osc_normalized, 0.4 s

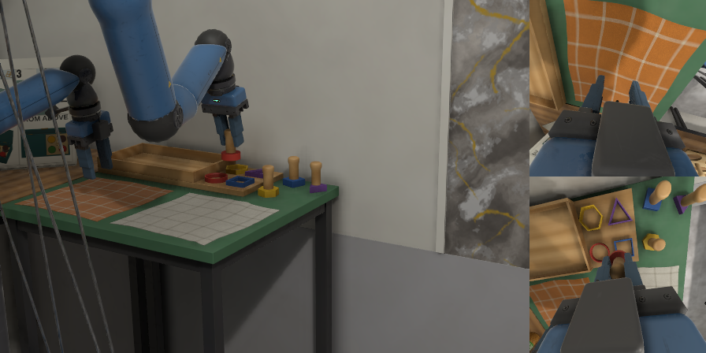R 574 -98 922, 26 0 -97, 0 -100 1, 25. L 371 127 873, 17 0 -98, -98 -1 -17, 47. Base. Camera -964 -1186 1360, 81 53 -27, 54 -84 -2

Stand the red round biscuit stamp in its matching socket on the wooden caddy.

[0.060, 0.295, -0.146, 0.000, 0.000, 0.000, 0.73, 0.000, 0.000, 0.000, 0.000, 0.000, 0.000, 0.00, 0.000, 0.000, 0.000]
